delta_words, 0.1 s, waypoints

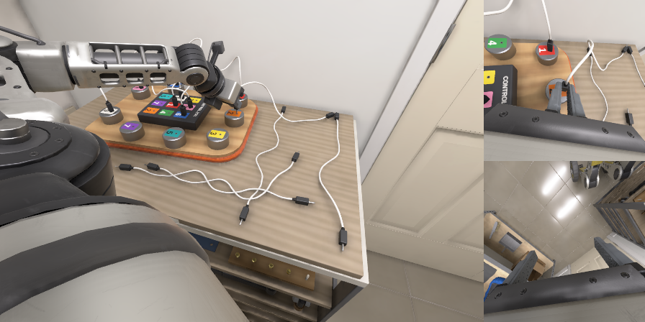R 479 131 -169, 0 100 0, -66 0 75, 110. L -20 313 567, 38 72 59, 84 0 -55, 12. Base. Head 49 44. Camera 423, 0 69 73, 100 0 0

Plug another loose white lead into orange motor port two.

L down 4 tipaway 0 close 12 B500500500 E500500
